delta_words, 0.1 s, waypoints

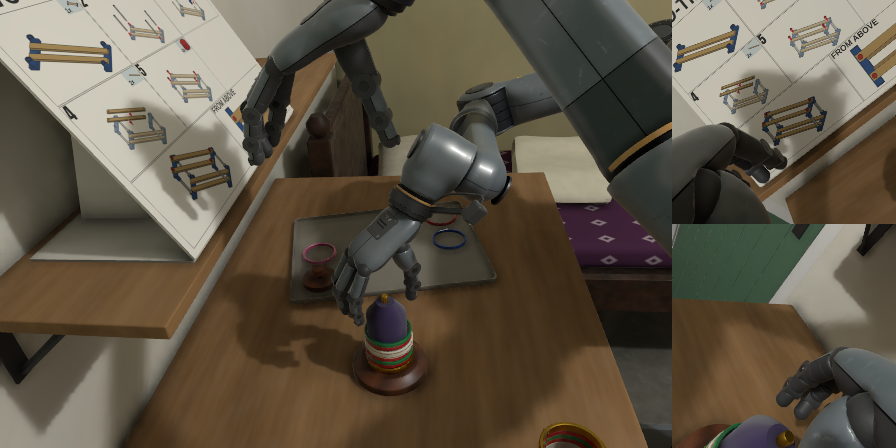R 14 489 566, 0 100 -1, -92 0 -39, 73, tips 16 1 124, 28 90 125, 6 91 125, -16 87 121. L -30 186 459, 0 100 0, 99 0 -16, 96, tips 17 13 122, 29 -106 123, 6 -107 125, -18 -107 121. Camera 617, -6 53 85, 99 11 0

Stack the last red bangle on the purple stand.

R right 5 up 34 away 14 ccw 1 close 1t500500500i500501500m500500500r499504500 L right 0
